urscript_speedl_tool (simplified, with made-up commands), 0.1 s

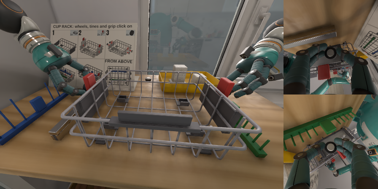R 259 146 265, -67 62 -41, 3 -53 -85, 25, tips 0 -23 145, 12 17 146, -12 21 147. L -189 157 306, 59 81 -4, 31 -18 93, 25, tips 0 23 145, 12 -17 146, -12 -22 147. Base. Head -16 31. Camera 230, 0 51 86, 100 0 0

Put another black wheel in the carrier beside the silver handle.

right: speedl(in_tool([0.006, 0.003, 0.013, -0.04, 0.01, -0.18]), a=5)
right: rq_move(238)
right: set_thumb([0.000, -0.017, 0.013])
right: set_index([0.000, 0.019, 0.010])
right: set_middle([0.000, 0.010, 0.010])
left: speedl(in_tool([-0.004, -0.008, 0.016, 0.09, -0.06, -0.04]), a=5)
left: rq_move(234)
left: set_thumb([0.000, 0.000, 0.000])
left: set_index([0.000, 0.000, 0.000])
left: set_middle([0.000, 0.000, 0.000])
set_base([0.000, 0.000, 0.00])
set_head([0.00, 0.00])
